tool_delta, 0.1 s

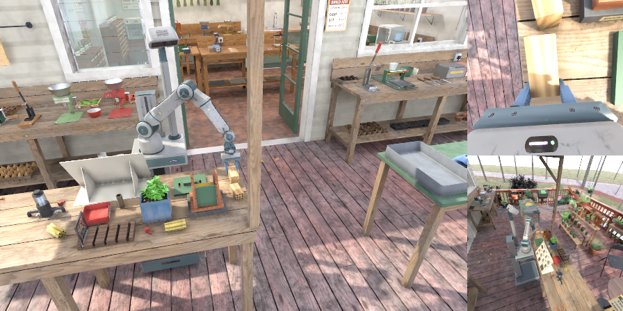R -37 987 1474, 6 96 -26, -98 0 -22, 50. Base. Camera 1034, -1 51 86, 100 3 0

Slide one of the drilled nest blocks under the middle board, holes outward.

R506515493500500500490 B500500500
